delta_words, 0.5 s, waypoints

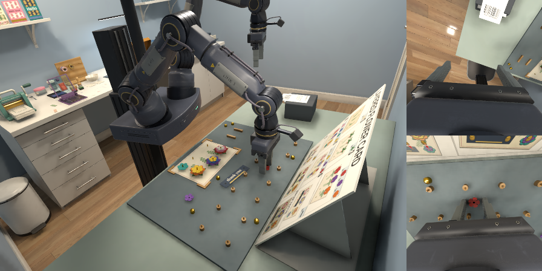R 138 499 573, 0 100 0, -58 0 -82, 38. L 211 294 1045, 0 100 0, -36 0 -93, 110. Base. Camera 522, -7 53 84, 99 13 0

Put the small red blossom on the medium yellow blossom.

R right 0 tipaway 0 close 14 L tipaway 0 B500500500
